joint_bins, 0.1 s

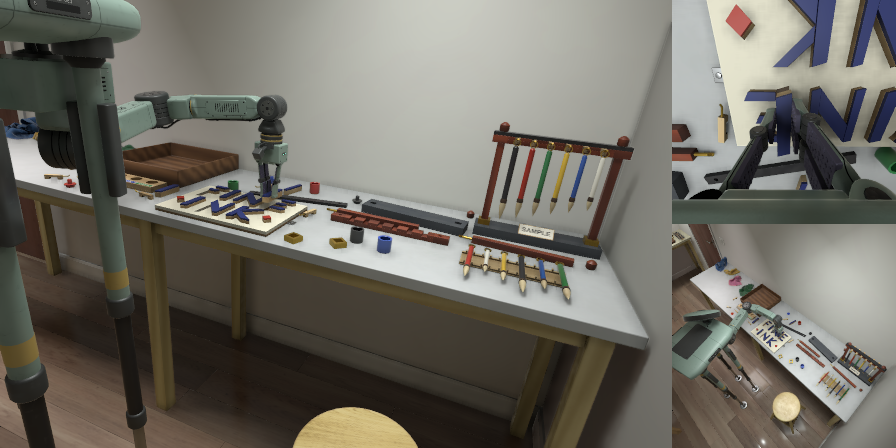R joints -9 96 83 106 82 95 97, 568 -341 869, 0 0 -100, 26 97 0, 17. Torso joints 617. Base. Camera -609 -654 1243, 93 8 -36, 12 -99 8

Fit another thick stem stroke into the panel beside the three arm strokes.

128 128 128 128 128 128 128 0 128 128 128 128
